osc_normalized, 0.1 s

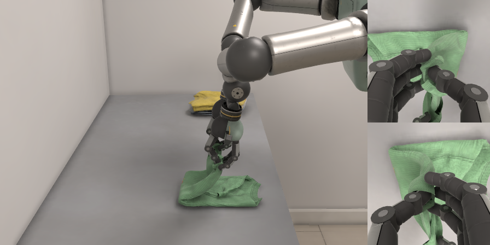R 488 -64 146, 19 6 -98, -98 0 -19, 0, tips 0 -6 142, 23 4 144, 0 12 147, -23 3 144. L 480 73 146, 21 -7 -98, 98 0 21, 4, tips 0 7 142, 23 -6 144, 0 -14 147, -23 -7 145. Base. Camera 385 1463 763, 13 -93 -33, -99 -13 -3

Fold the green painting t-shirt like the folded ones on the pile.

[-0.008, 0.000, -0.004, -0.003, -0.008, 0.000, 1.00, 0.000, 0.000, 0.000, 0.000, 0.000, 0.000, 0.000, 0.000, 0.000, 0.000, 0.000, 0.000, -0.008, 0.000, -0.004, -0.003, -0.008, 0.000, 1.00, 0.000, 0.000, 0.000, 0.000, 0.000, 0.000, 0.000, 0.000, 0.000, 0.000, 0.000, 0.000, 0.000, 0.000, 0.000]
